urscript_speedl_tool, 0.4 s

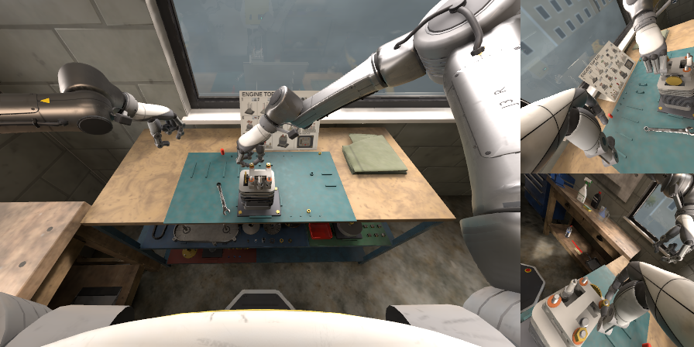R -32 458 421, -3 100 -1, -94 -3 -33, 4, tips 17 36 122, 19 64 123, 7 47 80, -10 43 71. L -285 372 446, 0 100 -1, -58 0 -81, 13, tips 16 -30 123, 18 -72 124, 7 -47 80, -11 -44 71. Base. Head 0 50. Camera 668, 0 77 64, 100 0 0

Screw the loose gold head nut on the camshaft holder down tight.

speedl(in_tool([0.002, -0.004, -0.001, 0.00, -0.07, 1.84]), a=5) # right
rq_move(255) # right
set_thumb([-0.001, 0.014, -0.005]) # right
set_index([0.003, -0.013, -0.004]) # right
set_middle([0.000, 0.000, -0.011]) # right
set_ring([0.000, 0.000, -0.010]) # right
speedl(in_tool([0.003, 0.000, -0.001, 0.00, 0.00, 0.00]), a=5) # left
rq_move(223) # left
set_thumb([0.000, 0.000, 0.000]) # left
set_index([0.000, 0.000, 0.000]) # left
set_middle([0.000, 0.000, 0.000]) # left
set_ring([0.000, 0.000, 0.000]) # left
set_base([0.000, 0.000, 0.002])
set_head([0.00, 0.00])
